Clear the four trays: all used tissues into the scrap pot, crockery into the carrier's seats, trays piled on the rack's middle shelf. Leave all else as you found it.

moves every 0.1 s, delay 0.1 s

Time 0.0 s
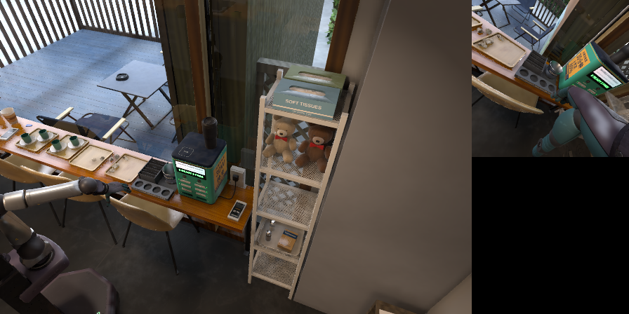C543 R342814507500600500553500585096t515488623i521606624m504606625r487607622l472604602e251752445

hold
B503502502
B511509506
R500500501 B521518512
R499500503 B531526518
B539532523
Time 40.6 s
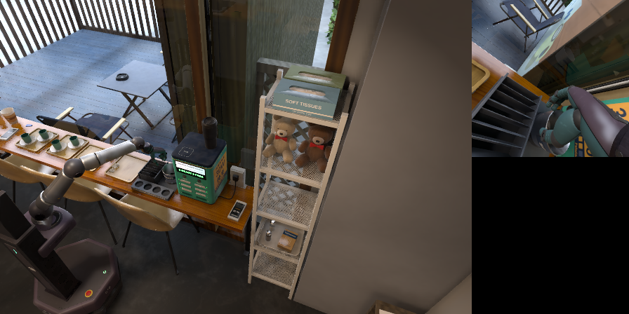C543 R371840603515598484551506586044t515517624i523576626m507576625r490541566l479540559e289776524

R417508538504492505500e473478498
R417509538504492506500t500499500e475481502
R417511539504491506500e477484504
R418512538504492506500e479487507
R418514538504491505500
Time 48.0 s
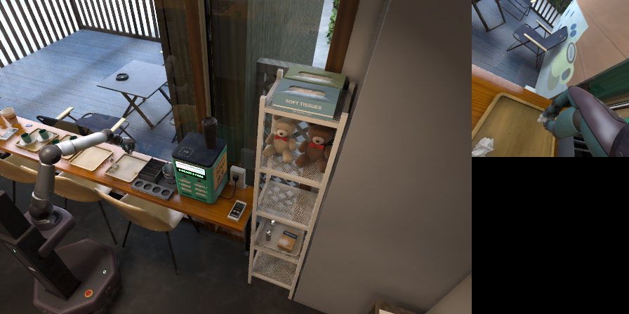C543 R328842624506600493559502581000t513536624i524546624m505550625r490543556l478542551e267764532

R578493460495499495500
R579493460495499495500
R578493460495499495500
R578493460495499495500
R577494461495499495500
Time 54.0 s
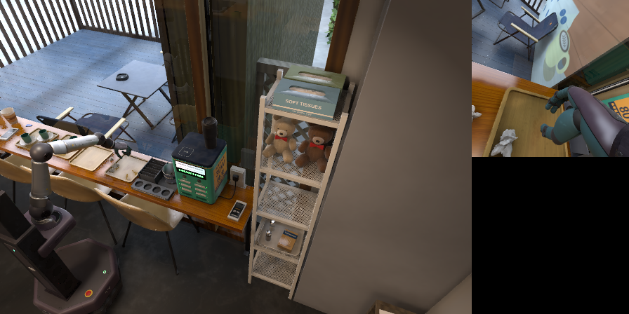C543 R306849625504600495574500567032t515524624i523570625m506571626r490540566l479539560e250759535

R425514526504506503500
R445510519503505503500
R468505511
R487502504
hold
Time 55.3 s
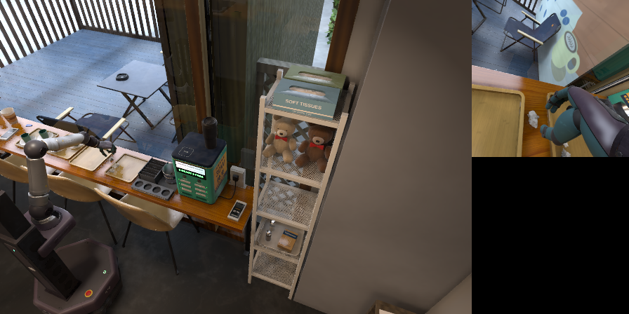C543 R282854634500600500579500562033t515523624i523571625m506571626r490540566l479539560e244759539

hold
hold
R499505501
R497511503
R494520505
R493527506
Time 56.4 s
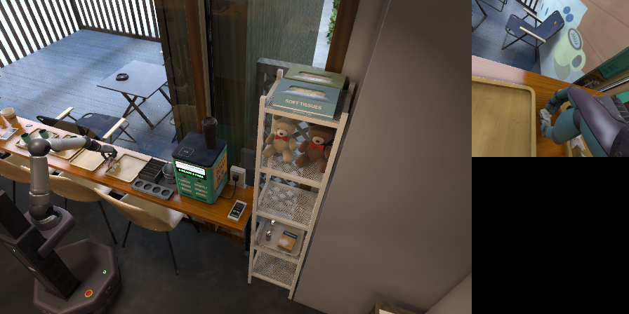C543 R280866637500600499579501562026t515526624i523568625m506565625r490540566l479539560e243763547

R500502499i500497500m500496500
Rt500504500i500496500m500496500
R500501499t500504500m500496500
Rt500504500i500496500m500496500
Rt500505500i500496500m500495500
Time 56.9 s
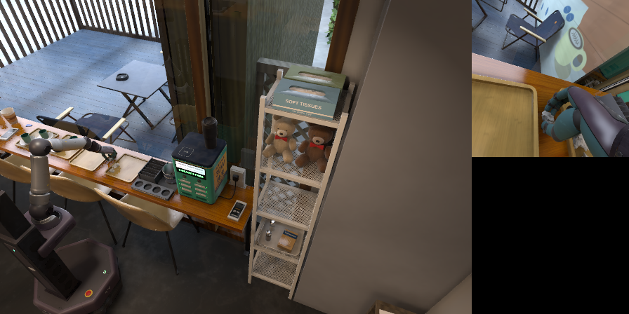C543 R280867637500600500579500562017t515531624i523564625m506561625r490540566l479539560e244763547

Rt500505500i500496500m500495500
R501500499t500506500i500495500m500494500
Rt500507499i500495500m500494499
Rt500508499i500494500m500493499
Rt500506499i500494499m500493499
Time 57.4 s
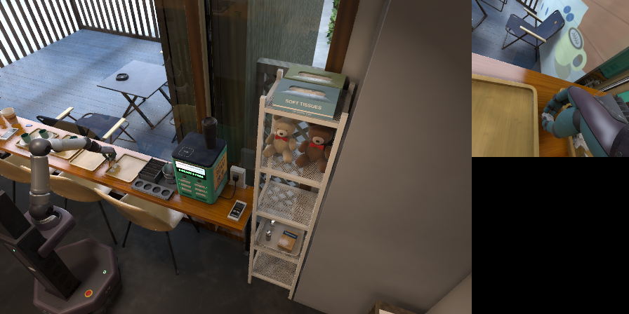C543 R280867637500600500579500562008t515534625i524558626m507555626r490540566l479539560e244763547

R500500499t500502499i500493499m499493499
Ri499493499m499498498
Ri499494499
R500494499i499494499m500500499
R501485498t501506499i499498499m500497499l500500499
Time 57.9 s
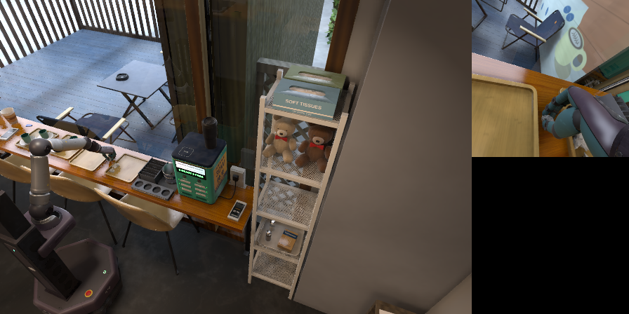C543 R280867637500600500579500562004t514533625i524552626m506553625r490540566l479539560e244763547

R506471497501498500500t502510497i499497498m500495498r500500498l500500498
R513459494501497500500t502515496i498494498m499492497r500500497l501500497
R522449491500495500500t502515496i499495498r500500497
R531444487500493500500t502514496r500500497l501501497
R528453488500493500500t502513496m500494497r500500497
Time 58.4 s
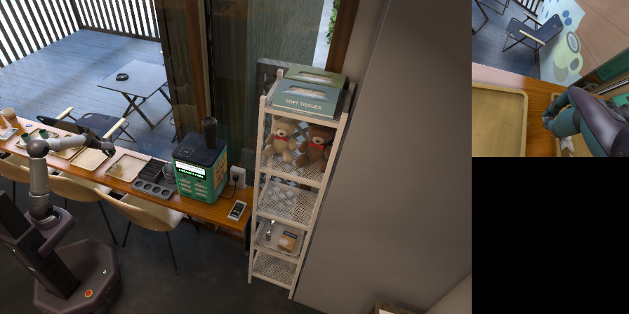C543 R284854635500600500577500564000t514537624i524549625m506551625r490540563l479539557e246759538

R519469491r500500497l500500498
Rr500500497l500500498
Rl500500498
Rr500501497l500501498
Rl500501498
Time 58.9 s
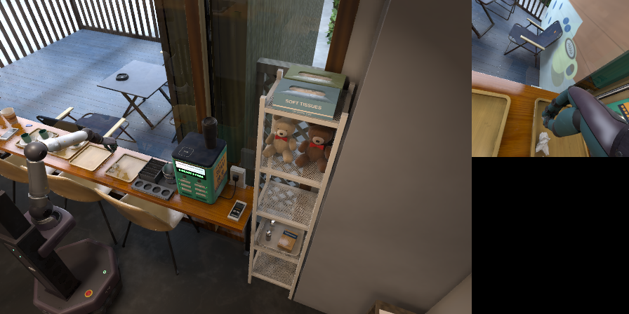C543 R290844633500600500573500568000t515538624i524550625m507551625r490540559l479540553e247758534

R500499499
Rr499501499l500501499
Rl500501499
Rr500501499
Rr500501499
hold
Rr500501499
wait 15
R516498493499499499500
R534497487498498498500
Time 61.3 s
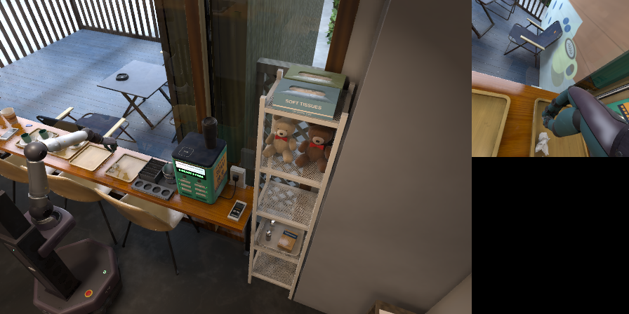C543 R290844633500600500573500568000t515538624i524550625m507551625r490543556l478542551e247758533

R555495478497496497500
R570494472496495497500
R580493468495495497500e532506492
R584493467495495496500e537509492
R585494466494495496500
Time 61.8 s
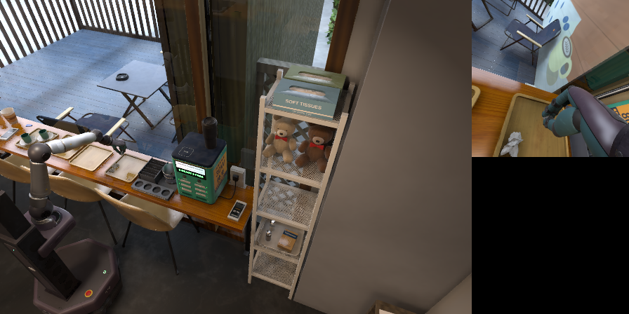C543 R314842623504600495569501572000t515538624i524550625m507551625r490543556l478542551e257760531

R586493466495494496500
R586493466495494496500
R586494465495494495500
R585494466494495495500
R584494466494495495500
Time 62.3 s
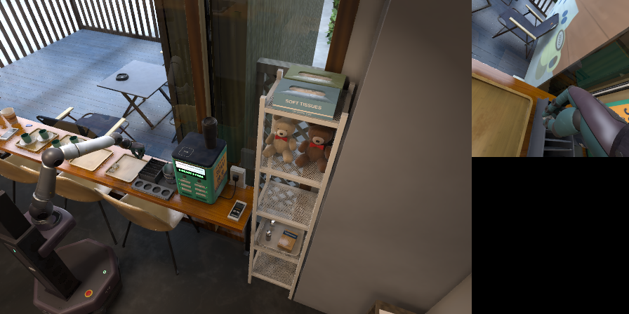C543 R348840610510599487563504577000t515538624i524550625m507551625r490543556l478542551e273766528

R583494466495495496500
R581495467495495496500
R573500469496495496500
R563506474496496497500
R550514479
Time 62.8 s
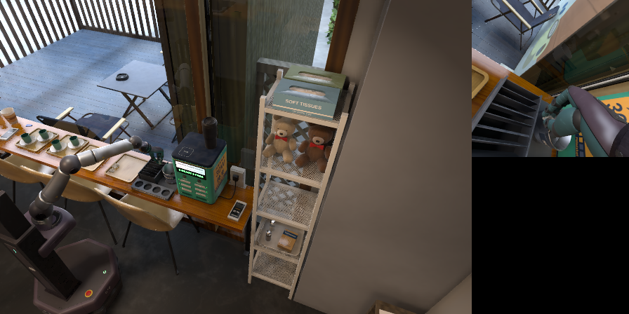C543 R381838597516597481558506581000t515538624i524550625m507551625r490543556l478542551e291780528

R538519484
R524516489
R512510494
R505504497
R501501499500500499500
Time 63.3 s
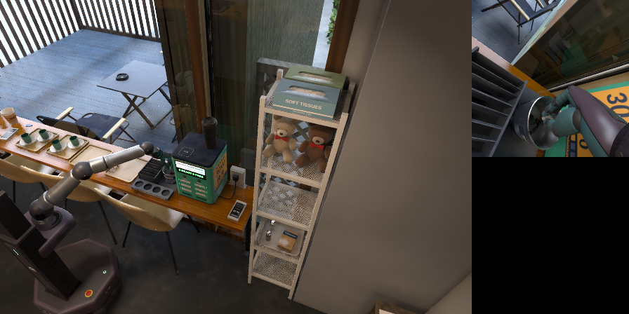C543 R393844592517596480557507582000t515538624i524550625m507551625r490543556l478542551e298788529

hold
hold
hold
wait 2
R497499500
hold
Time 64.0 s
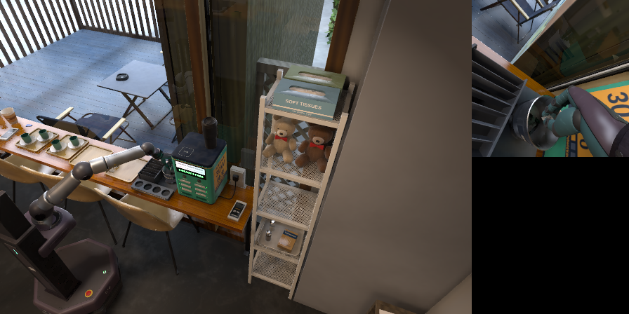C543 R394845592518596480557507582000t515538624i524550625m507551625r490543556l478542551e298788529

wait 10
R499498499
Rt501509497i499497499m499496498r500500501l500500501
R499497499t501497499i500509501m500508500r500499504l501499503
R498497500t500484500i502521501m500518500r500498508l501498507
R498497500t500480501i501524500m500521500r500499506l500499504
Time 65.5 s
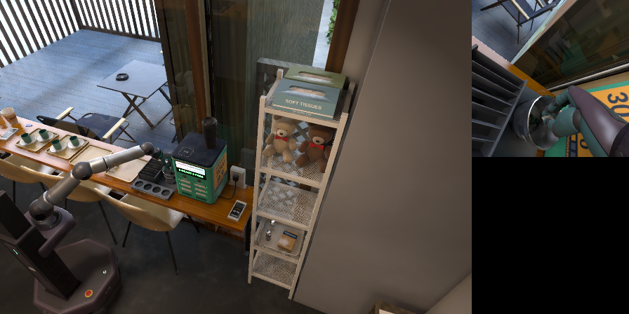C543 R393844592518596480557507582004t515537624i524555626m506555625r490542559l479541553e298787529

R498497500t500484501i499518499m500517500r500500502l500499502
R498497499t500492500i498508499r500500502l500500502
R498496499
hold
R499496500r500499502l500500501
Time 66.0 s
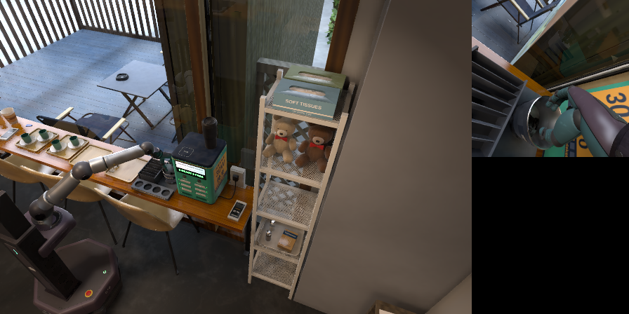C543 R393843592518596480557507582044t515518625i523576625m506576625r490541564l478540558e297787529

R499496500
hold
R498497500l501499501
R496493500
R492486501
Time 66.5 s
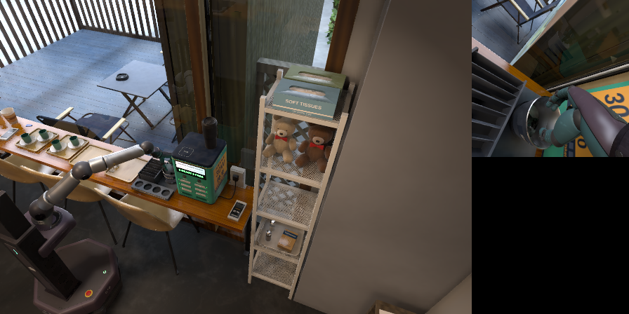C543 R393843592518596480557507582044t515517625i523576625m506576625r490540566l479539560e297787529

R490483501
R491486501
hold
R497496500
hold
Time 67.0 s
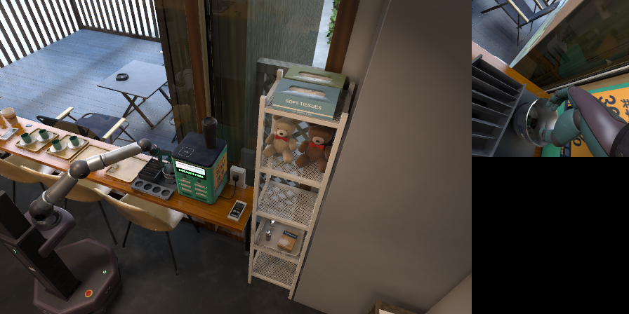C543 R390838592518596480557507582044t515517625i523576625m506576625r490540566l479539560e295784529

hold
hold
hold
R482501503501501501500e492489493
R464502507502502502500
R441503513504503503500
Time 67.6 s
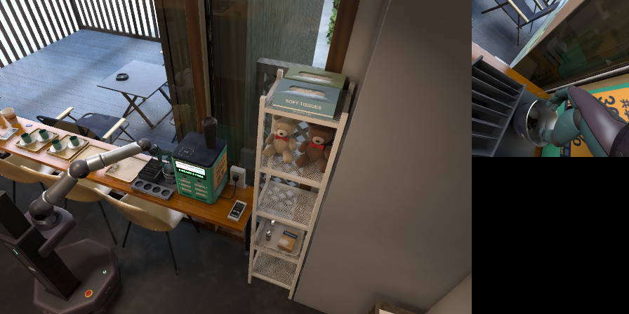C543 R388838593517597480557507582044t515517624i523576625m506576625r490540566l479539560e293781527

R426504516505504503500
R415506519506504504500
R411507519506504504500
R410509519506505505500
R410510519506505505500i500501500m500501500
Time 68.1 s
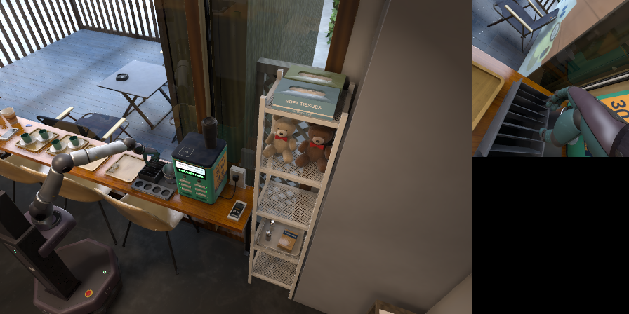C543 R358840601512598486561503579044t515517625i523576625m506576625r490540566l479539560e274765524

R410512519506505505500
R411514519506505505500
R411516519506504505500
R412518519506504505500
R412519519505504505500
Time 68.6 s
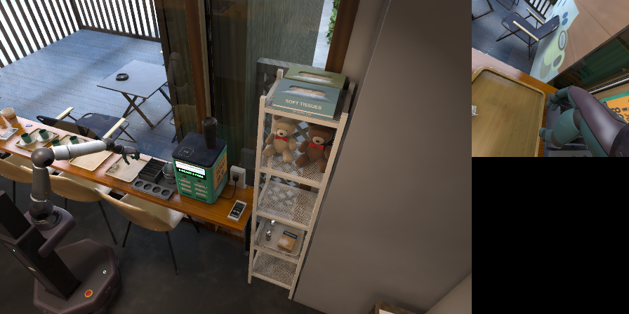C543 R323846610505600494566501575045t515517625i523577625m506577625r490540566l479539560e255758524

R416519518505505505500
R438514513
R464508507503502502500
hold
hold
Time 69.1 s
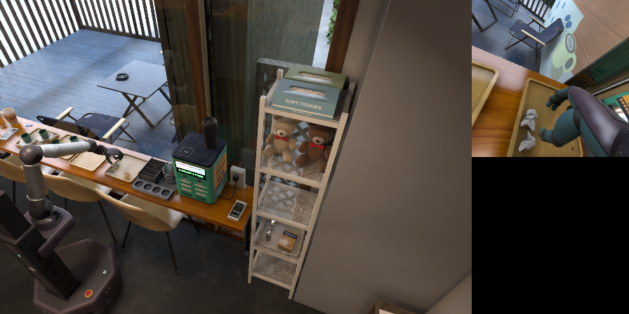C543 R297852616501600500570500572045t515517625i523577625m506577625r490540566l479539560e246756525

hold
hold
hold
R500499499
hold
hold
R501499499
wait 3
R499505500e505501502
R497511503
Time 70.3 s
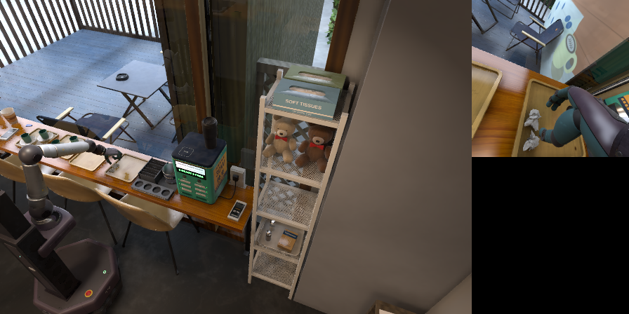C543 R296852616500600500570500572045t515517625i523577625m506577625r490540566l479539560e246756525

R496520505
R495526507
R496528506
R496526505t500505500i500495500m500495500
R498519502
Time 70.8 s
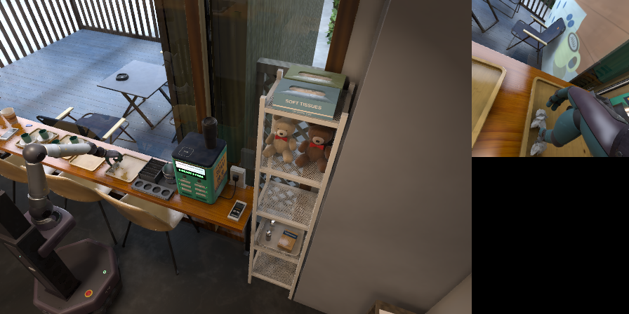C543 R295861618500600500570500572045t515517625i523577625m506577625r490540566l479539560e249758532

R499511500t500505500i500495500m500495500
Rt500505500i500495500m500495500
R500502499i500495500m500495500
Rt500505500i500495500m500495500
R500501499t500505500i500494500m500494500
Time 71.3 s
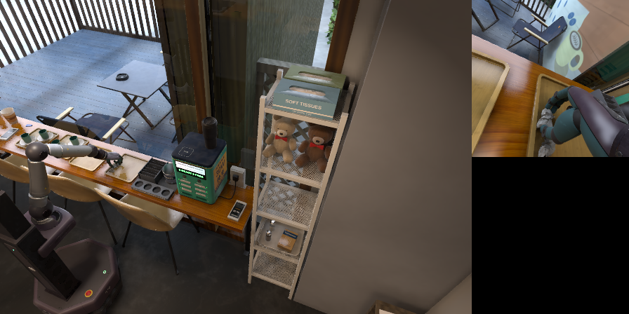C543 R295865619500600500570500572030t515524625i524569626m506568626r490540566l479539560e249758534

R500501499t500506500i500494500m500494500
R500502499t500507499i500493499m500494499
Rt500507499i500493499m500493499
R500502500t500507499i500493499m500494499
Rm500494500
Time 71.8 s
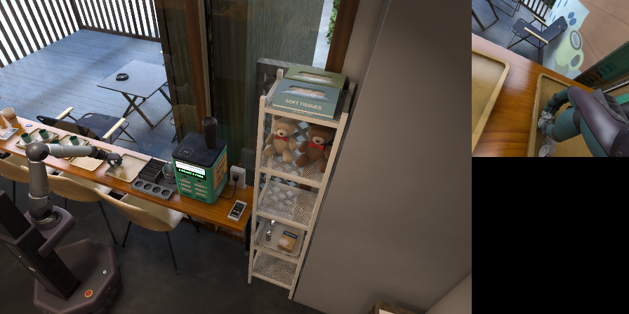C543 R295866619500600500570500572018t515528625i524562626m507561626r490540566l479539560e249759534

Rt500507500i499494500m500494500
Ri499494500m500494500
Rt501509499i499493499m500493499
Rt501511499i500492499m500492499
Rt501509499i500493499m500492499
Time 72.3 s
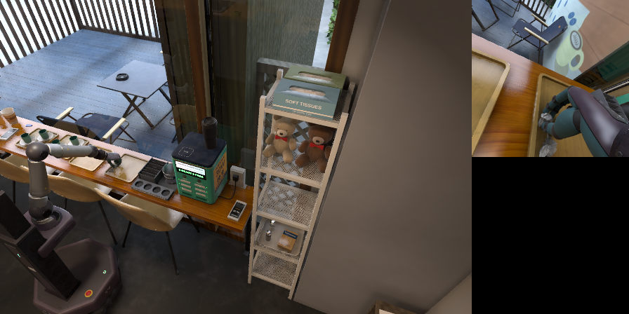C543 R294865619500600500570500572009t514530626i524555626m507554626r490540566l479539560e249759534

Rt501506499i500493499
Rt501511498i499495499m499495498
Rt501516496i498494498m499494497r500500498l500501498
R500501498t502521494i497493497m498492495r500500497l500500497
Ri497493497m498491495r500500497l501500497
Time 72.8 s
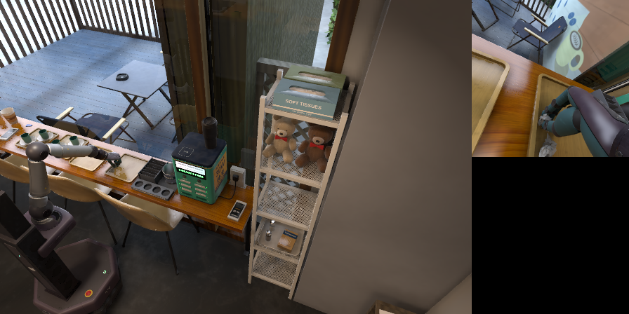C543 R295865619500600500570500572002t514533626i525551626m507550627r490540565l479539559e249759534

R501498499t502519494m499492496r500500497l501500497
R501491499r500500497
R504480498r500500497l500500498
R510465496500501500500r500500497l500500498
R519454494500502500500l500500498
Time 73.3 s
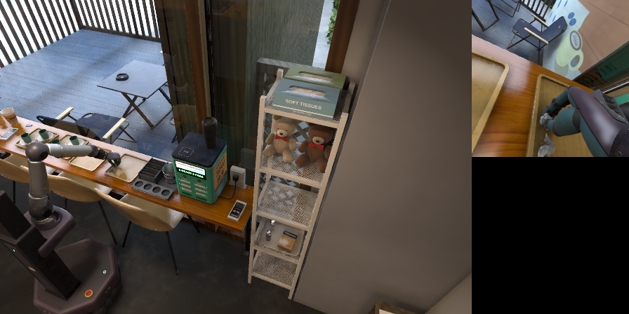C543 R295862619500600500570500572000t514535626i524550626m507550626r491540560l479539554e249758531

R528448491500504500500r500501497l500501498
R531451491
R524465493500503500500l500501499
R513480496r499501499l500501499
hold
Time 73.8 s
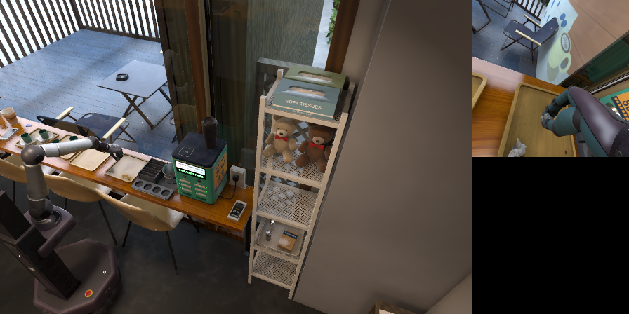C543 R305845616500600500573500569000t514535626i524550626m507550626r491541557l479540552e249756524

R502497498r499501499l500501499
Rr500502499
hold
R500499499
hold
R505499498500499500500
R519497494499498499500
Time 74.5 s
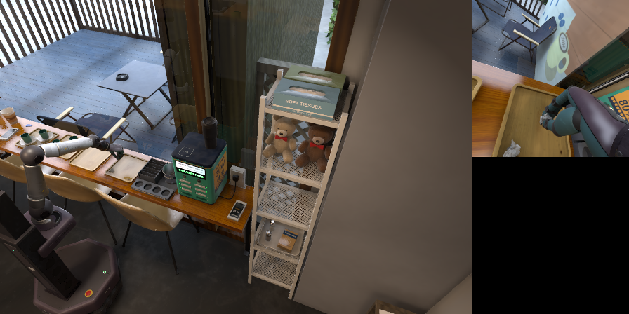C543 R306844616500600500573500568000t514535626i524550626m507550626r490543556l478542551e249756524

R538496490497497498500
R558494485495496497500
R572494481494495496500
R581493478494494496500e542514501
R584492477494493495500e546517500
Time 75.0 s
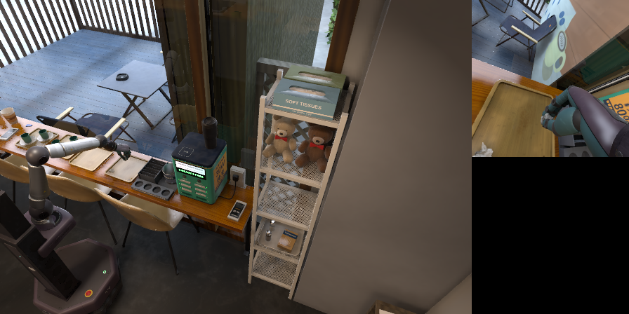C543 R324842611504600494569502572000t514535626i524550626m507550626r490543556l478542551e259759525

R585492477494493495500e548521500
R585492477494493495500e549524501
R585492477494494495500e550528502
R584492477494494495500
R582493477494494495500
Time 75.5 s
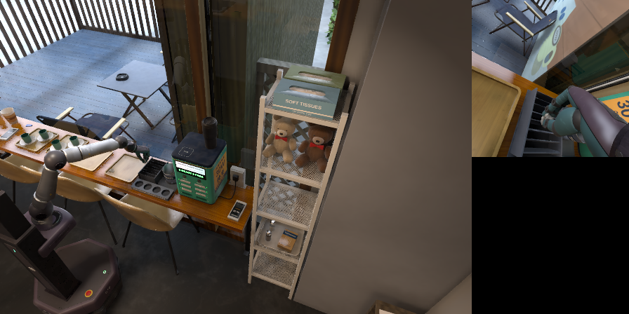C543 R359839602510599486563504578000t514535626i524550626m507550626r490543556l478542551e279769526

R577497479494494495500
R568502481495495496500
R557508482
R544515485498498497500
R532517488499499498500
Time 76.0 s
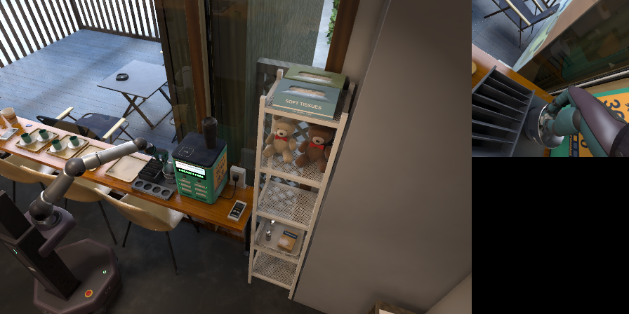C543 R387840594516597480557507582000t514535626i524550626m507550626r490543556l478542551e295784528

R519514492
R510508495
hold
hold
hold
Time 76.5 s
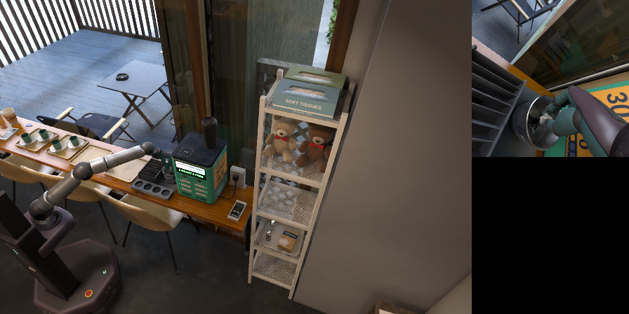C543 R394844592517596480557507582000t514535626i524550626m507550626r490543556l478542551e298788529

hold
hold
hold
R498499500
hold
R498498500
R498498500
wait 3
Rt502516495i499494498m499494497
R499498500t501505498i500505501m499505499r500498502l501499503
R498497500t500490499i501516502m500518500r500498506
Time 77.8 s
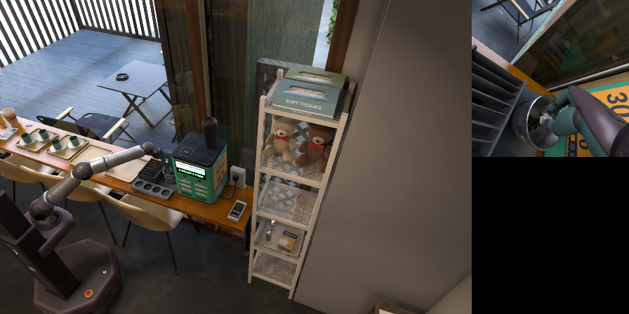C543 R394844592517596480557507582000t515535626i524551626m507550626r490543556l478542551e298788529

R498496500t500482499i501521500m499521499l501498507
Rt500481499i499518499m500520499r500499504l500499504
R498496499t500490499i499512498r500500502
Rt500497500m500505500r500500502l500500502
R499496499r500500502
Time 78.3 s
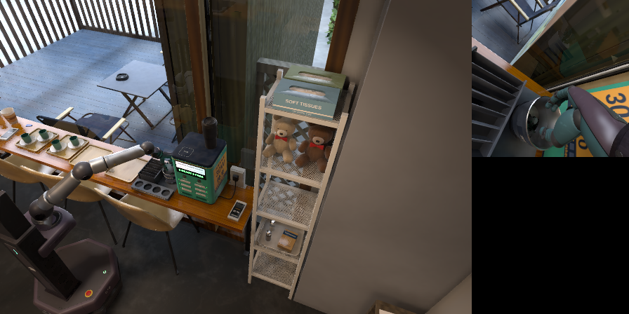C543 R393843592517596480557507582043t515518624i524575625m507576625r490541563l478540557e298787529

Rr500500502
R499497500r500500502l500500501
R498497500
R497495500
R494489500
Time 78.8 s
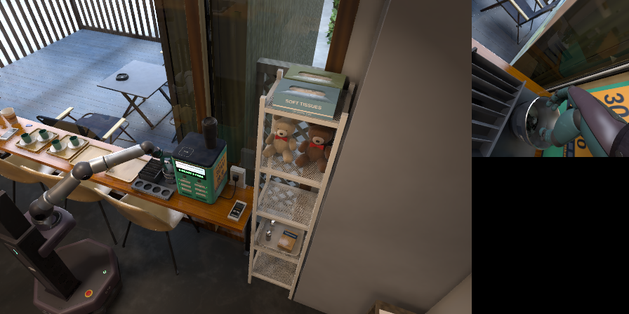C543 R393842592517596480557507582044t515518624i524577625m507577625r490541566l478539559e298787529

R491484501
R491485501
R493489501
hold
hold
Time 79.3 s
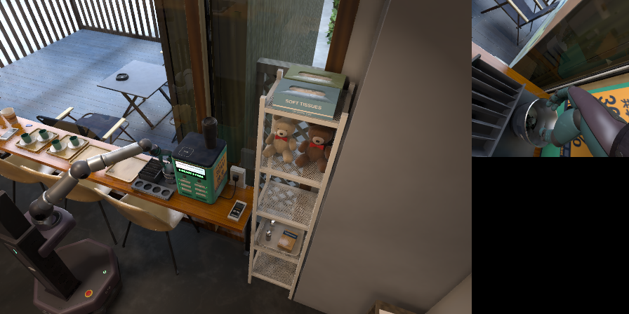C543 R391838593518596480557507582044t515518624i524577625m507577625r490541566l478539559e296785529

hold
hold
R485500501501498501500
R470501503501497502500
R449502506502495503500
R434503508503493504500
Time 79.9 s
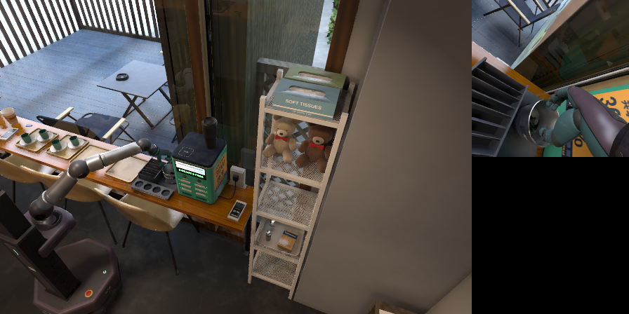C543 R386838593517597481555507583044t515518624i524577625m506577625r490541566l478539559e292780526

R424505510504492505500e464463476
R420506510504492505500e463466476
R418506510504492505500
R418507510504492505500t500505500i500495500m500495500
R418509510504492506500
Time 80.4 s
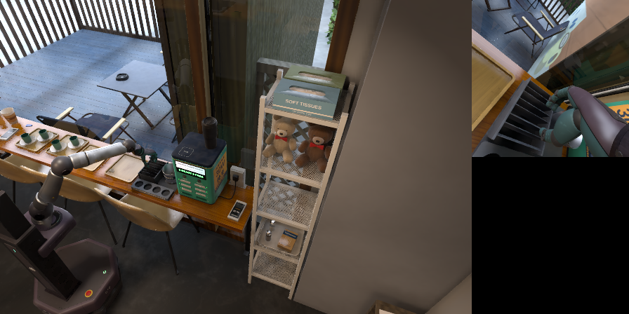C543 R356840598513598488546505589044t515518624i524576625m506576625r490541566l478539559e277766518

R419511510504492506500i500496500m500496500
R420512509504492506500t500503500i500499500
R420513510504491506500t501508499i500497500m500497499r500500498l501500498
R420515510504491505500t500502500i500499500m500499500r500499500l501500500
R421517510504492505500t500498500r500500501
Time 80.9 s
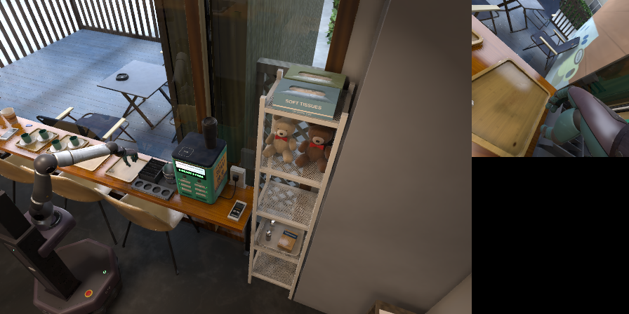C543 R324845603507600494535503594029t515526624i524570625m506570625r490540565l479539558e264759513

R421517509504492505500
R425517509504492506500
R445512506
R468507503
R486503501
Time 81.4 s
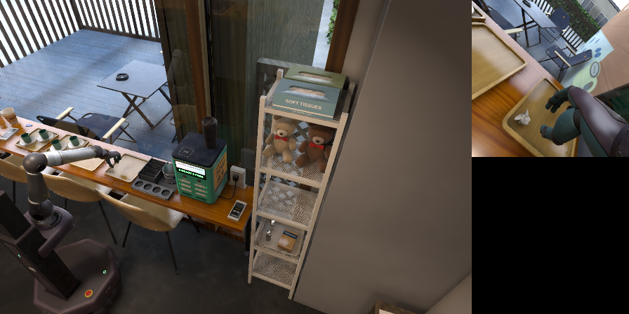C543 R296851607501600500525500597033t515523624i524571625m506570625r490540566l479539559e256756512

hold
hold
hold
R500499499
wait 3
R501499499
hold
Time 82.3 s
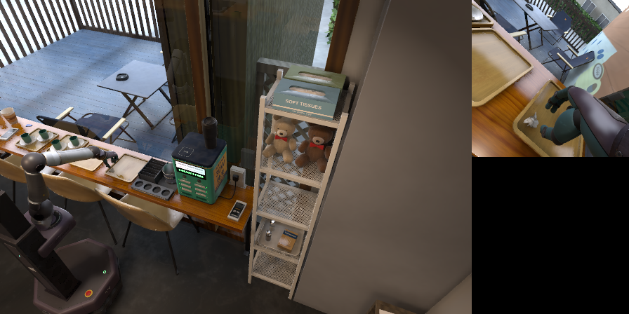C543 R294852607500600500525500597033t515523624i524571625m506570625r490540566l479539559e256756512

R501500499
hold
hold
R497505499500497500500
R495512500500494500500
R492520500500491500500
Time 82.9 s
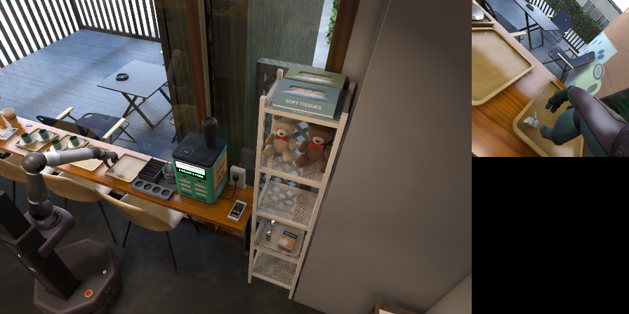C543 R293853607500600500522500597033t515523624i524571625m506570625r490540566l479539559e258756512

R491526501500490500500
R491529500500491500500
R494527500t500505500i500496500m500495500
R496519500501497500500
R498511500t500505500i500496500m500495500
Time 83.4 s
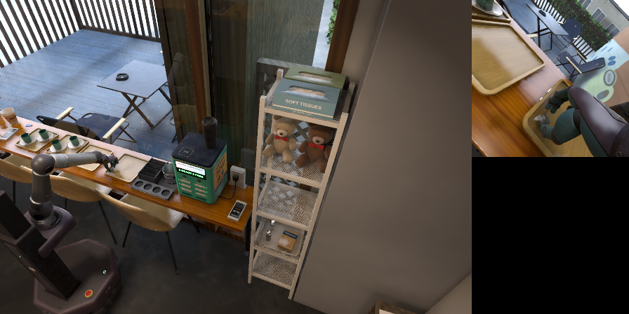C543 R291864608500600500512500599026t515526624i524568625m506567625r490540566l479539559e266760513

Rt500504500i500496500m500495500
R500502499t500504500i500496500m500495500
R500501499t500504500i500496500m500495500
R500501499t500504500i500495500m500495500
Rt500505500i500495500m500495500
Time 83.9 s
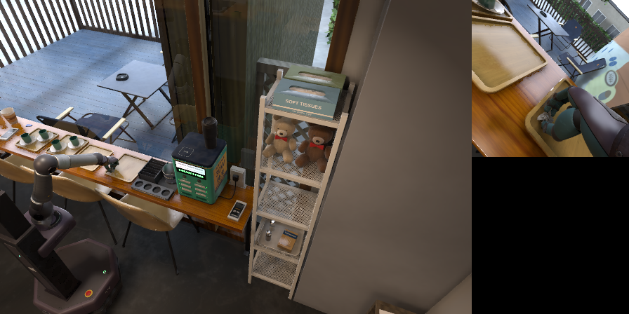C543 R291865608500600500512500599015t515531625i524562625m506560626r490540566l479539559e268760514

Rt500505500i500495500m500494500
Rt500506500i500495500m500494500
Rt500507499i500494500m500493499
Rt500508499i500494500m500493499
Rt500508499i499493499m500492499
